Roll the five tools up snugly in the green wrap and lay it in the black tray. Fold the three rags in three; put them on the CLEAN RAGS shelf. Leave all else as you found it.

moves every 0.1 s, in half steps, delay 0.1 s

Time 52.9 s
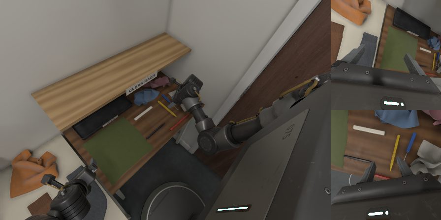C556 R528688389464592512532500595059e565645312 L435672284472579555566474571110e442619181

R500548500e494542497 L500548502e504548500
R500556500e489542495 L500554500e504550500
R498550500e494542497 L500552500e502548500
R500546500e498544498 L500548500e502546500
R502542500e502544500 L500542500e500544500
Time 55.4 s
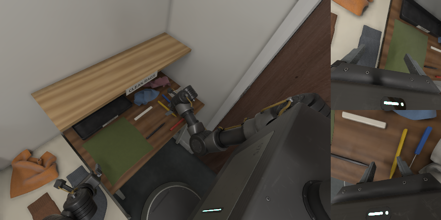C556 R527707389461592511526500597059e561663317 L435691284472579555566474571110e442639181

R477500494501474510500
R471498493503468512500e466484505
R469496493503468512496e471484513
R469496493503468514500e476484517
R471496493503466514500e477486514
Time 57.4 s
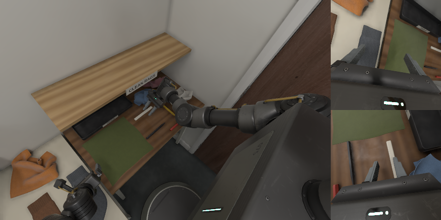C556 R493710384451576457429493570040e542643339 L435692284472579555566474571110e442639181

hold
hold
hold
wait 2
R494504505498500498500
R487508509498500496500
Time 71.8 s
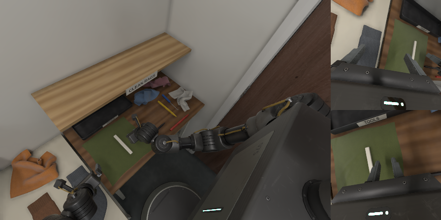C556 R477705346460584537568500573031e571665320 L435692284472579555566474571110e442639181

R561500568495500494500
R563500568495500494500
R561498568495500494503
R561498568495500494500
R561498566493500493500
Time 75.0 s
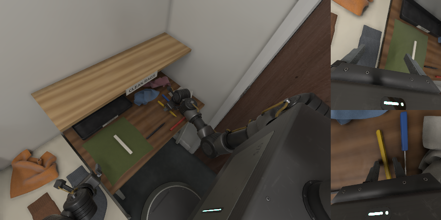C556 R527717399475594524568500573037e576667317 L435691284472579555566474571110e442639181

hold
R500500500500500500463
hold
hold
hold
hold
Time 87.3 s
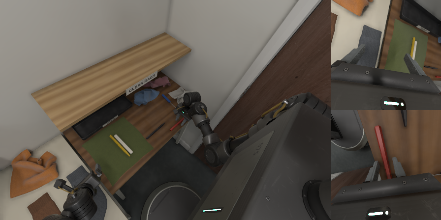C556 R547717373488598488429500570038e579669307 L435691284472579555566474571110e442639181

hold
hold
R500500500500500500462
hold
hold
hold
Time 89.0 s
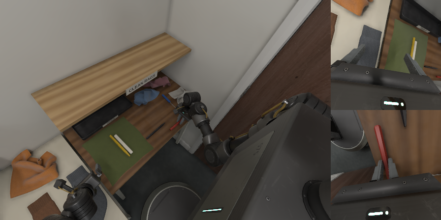C556 R547716374487598487430500572015e579669307 L435691284472579555566474571110e442639181

R491464495498510502500
R492462497498510502500
R492464497500508500500
R494478499500506500500
hold
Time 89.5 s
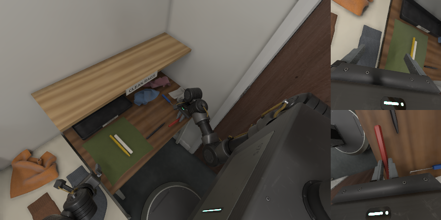C556 R544707373485598488436500577015e577669307 L435691284472579555566474571110e442639181

hold
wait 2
R494500499500502500500
R484500498500506500500
R472500497500510500500
R457500496500514500500
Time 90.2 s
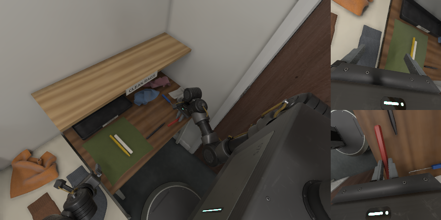C556 R543707372485598488438500579015e577669307 L435691284472579555566474571110e442639181

R445500496500520500500
R435498493500524500500
R428498487500526500500e478494500
R420498484500530500500e474492499
R414496481500532500500e476492500
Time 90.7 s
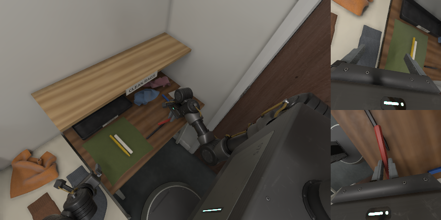C556 R529707371484598491453500588015e574668309 L435691284472579555566474571110e442639181

R409496477500536502500e479494506
R409496471500538502500e479494506
R410496467500540500500e479492508
R410494463500540500500e477490512
R411496459500540500500e477490512
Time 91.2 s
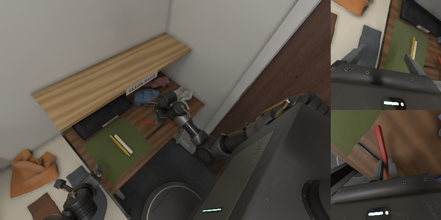C556 R506706365482598497482500598015e568666310 L435691284472579555566474571110e442639181

R415496456500542502500e475490515
R421496456500542500500e475490515
R427498453500542500500e471488515
R433500453498542500500
R439500452498540502500
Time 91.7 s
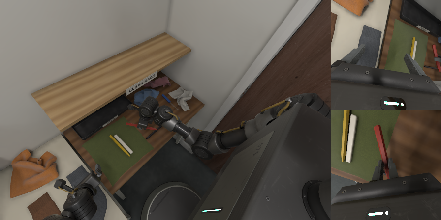C556 R485705354483598504518499598015e562663315 L435692284472579555566474571110e442639181

R445502453498540502500
R451502457500538500500
R460504460500534500500
R466504465500532500500e475484509
R473506469500528500500e479486508
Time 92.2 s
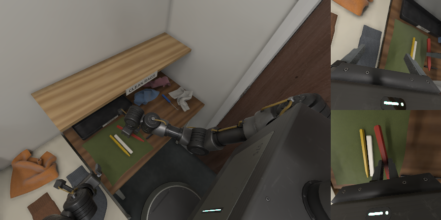C556 R471706342485598509552500585015e554659317 L435691284472579555566474571110e442639181

R479506474498524500500e480488504
R484506480498518500500
R486502485500514500500
R493502489500510500500
R497502494
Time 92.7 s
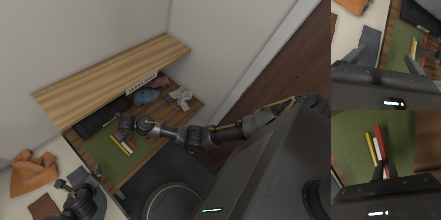C556 R467708337487599512566500575015e550657318 L435692284472579555566474571110e442639181

hold
hold
hold
R500504500
R500508500
R500514500
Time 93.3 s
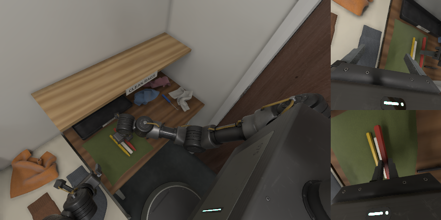C556 R466708336487599512568500574015e550657318 L435691284472579555566474571110e442639181

R500520502
R500524500
R500522500
R502518500
R502516500
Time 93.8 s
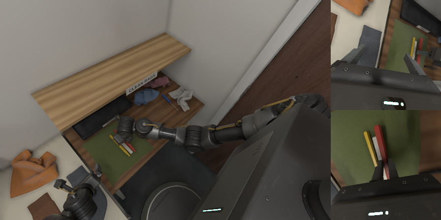C556 R466714336487599512568500574015e550657318 L435692284472579555566474571110e442639181

R500512500
R500508500
hold
R500502500
hold
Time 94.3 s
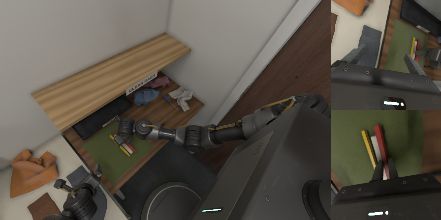C556 R466716336487599512568500574015e550657318 L435692284472579555566474571110e442639181

hold
hold
R500498500500500500510
R500498500500500500508
hold
hold
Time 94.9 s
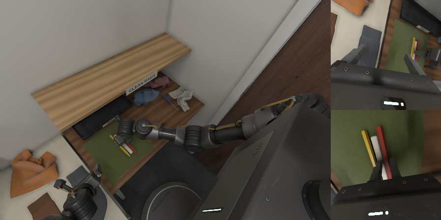C556 R466716336487599512568500574023e550657318 L435691284472579555566474571110e442639181

hold
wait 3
R504482498502500504503
R508464499507500507506
R521450512509502509500
R535450531511502511500
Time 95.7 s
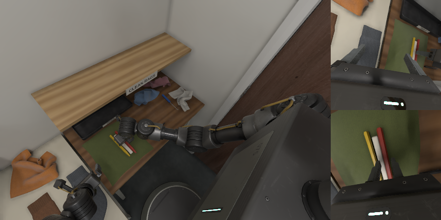C556 R467711336484598515568500574029e552658318 L435692284472579555566474571110e442639181

R546466554509502509500
R553486569507502505500
R554496575504502504500
R554500577504502504503
R554498575504502504500
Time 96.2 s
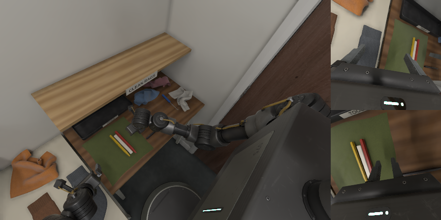C556 R479705351478595521569500572029e565663323 L435692284472579555566474571110e442639181

R556500577504504504504
R556500575504504504500
R556500575504502504500
R556498575505502506500
R554498575505502506500
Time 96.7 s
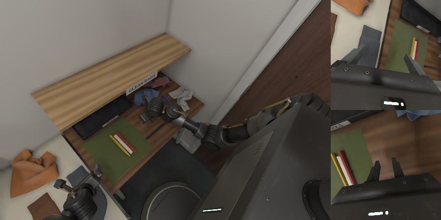C556 R493705370476594524571500571033e575666325 L435691284472579555566474571110e442639181

R554498575504504504503
R554498575504504504500e521500512
R556500575504502504500e519500512
R556500575504502504500e515500509
R556500575504502504500
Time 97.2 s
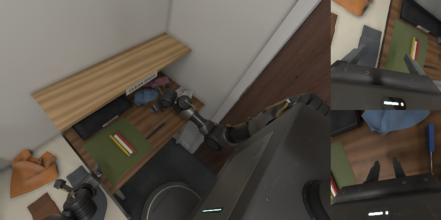C556 R507704388472592528572500569036e581666326 L435691284472579555566474571110e442639181

R556498575504504504503
R556498575504504504500
R554498577506504503500
R554500577506502503500
R554502573504502504500
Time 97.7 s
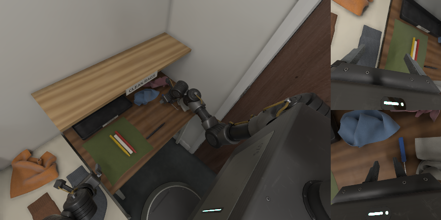C556 R522704409470589533574500567039e583665330 L435692284472579555566474571110e442639181

R544514558502502504500
R532528541502502502500
R516532522
R505528508
R500516500
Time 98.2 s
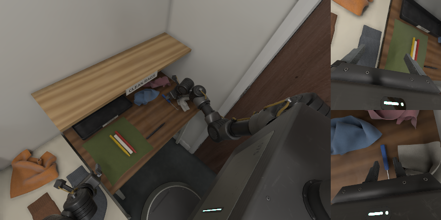C556 R529710418469589535574500567039e586664335 L435691284472579555566474571110e442639181

R500506498
hold
hold
R500506500
R500510498
R500516498
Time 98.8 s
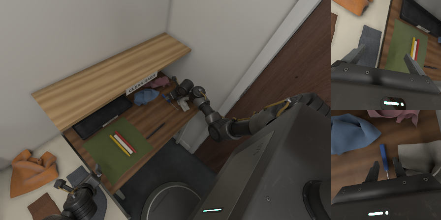C556 R529711418469588535575500567039e587664335 L435691284472579555566474571110e442639181

R498520496
R498522496
R498518498
R500512500
R498508498
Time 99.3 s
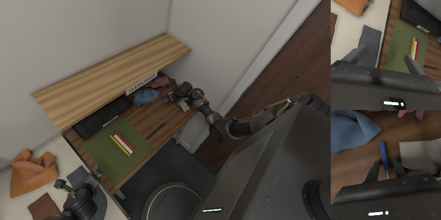C556 R529716418469589535575500567039e588664335 L435691284472579555566474571110e442639181

hold
hold
hold
R500500500500500502468
hold
R500500500500500500500
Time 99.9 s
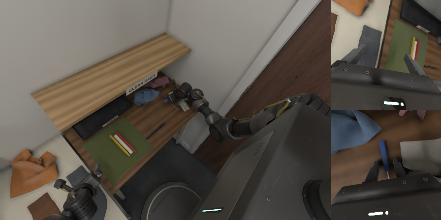C556 R528717418469588535575500567039e588664335 L435691284472579555566474571110e442639181

hold
hold
hold
hold
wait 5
R502482500
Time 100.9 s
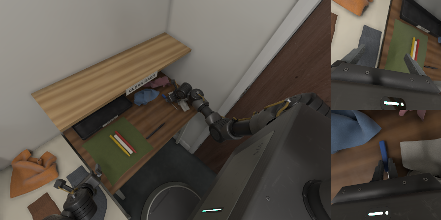C556 R528717418469588535575500567014e588664335 L435691284472579555566474571110e442639181

R501460494
R492444479
R476442462
R456460444500498500500
R443482434
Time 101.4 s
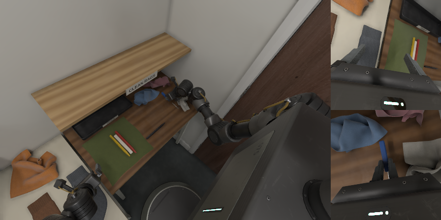C556 R526706413469588535575500567014e586665332 L435691284472579555566474571110e442639181

R436496428500496500500
R434500428
R434500426
R436500426500498500500
R436500426500496500500
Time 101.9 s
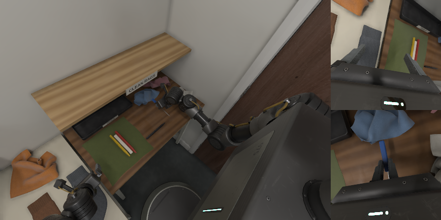C556 R508705393468588534573500568014e586667327 L435691284472579555566474571110e442639181

R434500428
R434500426
R434500426500496500500
R436500426
R436498428
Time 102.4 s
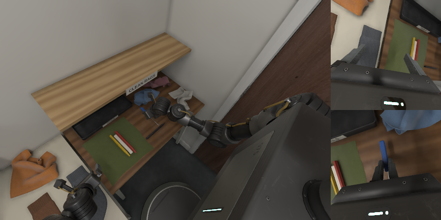C556 R493705376468588534571499570014e583666329 L435691284472579555566474571110e442639181

R436498426498498502500
R434498428498496502500
R434500426
R436500426500496500500
R436500428
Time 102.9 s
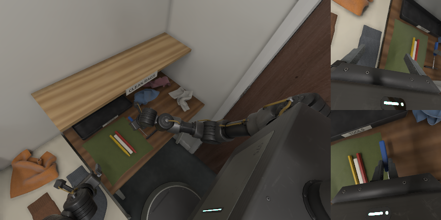C556 R475705356466588533570500572014e571663330 L435691284472579555566474571110e442639181

R436498428
R436500426500498500500
R438504430500496500500
R452520445
R468534461
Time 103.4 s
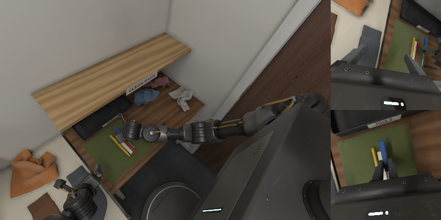C556 R460706340466588532568500573014e558659327 L435692284472579555566474571110e442639181

R486538481
R495530492
R502518500
hold
hold
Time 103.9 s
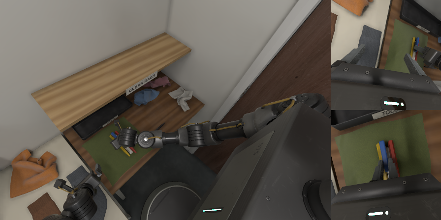C556 R457713337465588532568500573014e554658322 L435691284472579555566474571110e442639181

R500500500
hold
R500500500500500500510
R500500500500500500507
hold
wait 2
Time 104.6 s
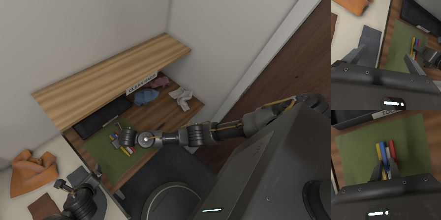C556 R457713337466588532568500573021e553658322 L435691284472579555566474571110e442639181

hold
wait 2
R504482498498496498503
R508464497498492496505
R518454500497484494500
R529460505497474494503
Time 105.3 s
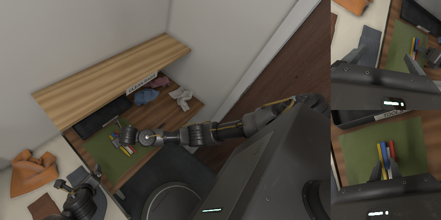C556 R458709336466589530565500576026e554658323 L435692284472579555566474571110e442639181

R537472512497468494500
R542488516499466494500
R542498518501466494500
R542500518501464494500
R542500518499464494500
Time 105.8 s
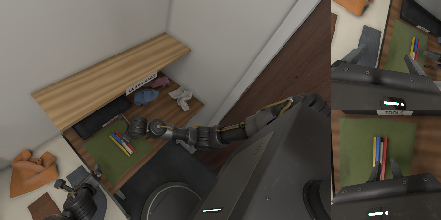C556 R468704339464591519541497591027e564663321 L435691284472579555566474571110e442639181

R542502516499466494503
R542502518499466494500
R540502516502468496500
R527502511502480496500e501502486
R511500505500492498500e497498506
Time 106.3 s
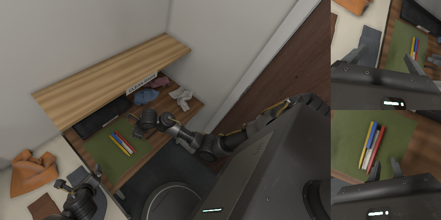C556 R478705343464593508513496599030e568666312 L435691284472579555566474571110e442639181

R502500504500498500500e493496513
R513500507500488498500e491498495
R527500511500476496500e484498478
R525500507500480496500e482496486
Re487494511
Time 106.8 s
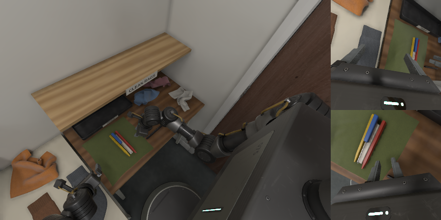C556 R482705345465593504501496600030e567666311 L435691284472579555566474571110e442639181

R502500502e491494529
Re494492537
Re494490541
Re495490547
R500500500e499488552
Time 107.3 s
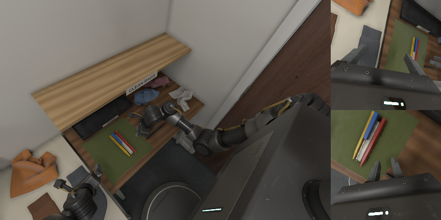C556 R483705345465594504500495600030e565663320 L435692284472579555566474571110e442639181

Re502486556
Re505482564
Re509482567
Re509478569
Re509474571
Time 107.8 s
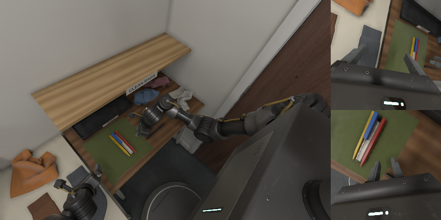C556 R483705346465594504500495600030e566660332 L435692284472579555566474571110e442639181

Re507468572
R500498500e505464570
Re503462568
Re501458564
Re498454562
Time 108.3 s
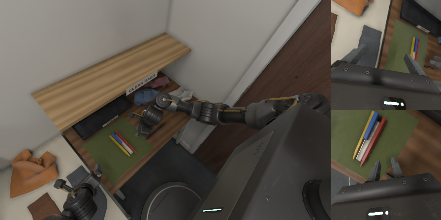C556 R483705345465594504500495600030e568650353 L435692284472579555566474571110e442639181

Re494452559
R500500500e492450555
R506500501500494500500e495452551
R521500508500480498500e510464541
R536500514500470496500
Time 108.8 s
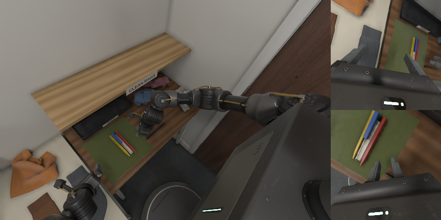C556 R485705346466594503494495600030e567639366 L435692284472579555566474571110e442639181

R542500520499466494500
R544500518499464494500
R542500518499464494500
R542500518499466494503
R542500518499466494500
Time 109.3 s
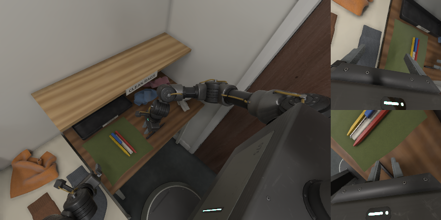C556 R494705350470595494467496594030e573636371 L435691284472579555566474571110e442639181

R542500518500466496500
R542502518500464496500
R542502518499464494500
R542504518501466494500e513470525
R540510516501468494500e511468525
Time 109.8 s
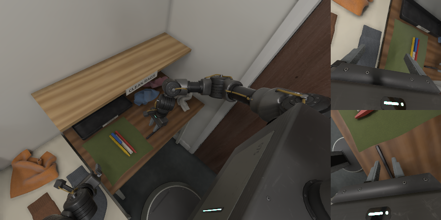C556 R505705354478596485440498580033e579632376 L436691284472579555566474571110e442639181

R534520515502472496500
R523528510500480496500
R513530505
R504526502
hold
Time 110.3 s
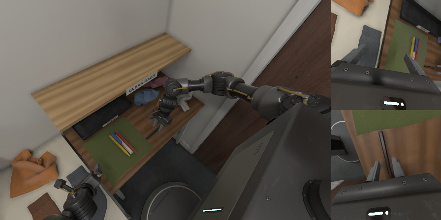C556 R511711357484597482427500569033e580628378 L435691284472579555566474571110e442639181

R500504500
hold
hold
R500504500
R500510500
R500516500
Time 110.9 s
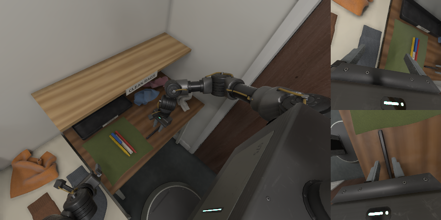C556 R511713357484597482427500569033e580629378 L435691284472579555566474571110e442639181

R498518502
R500520502
R500518500
R500512500
R500508502
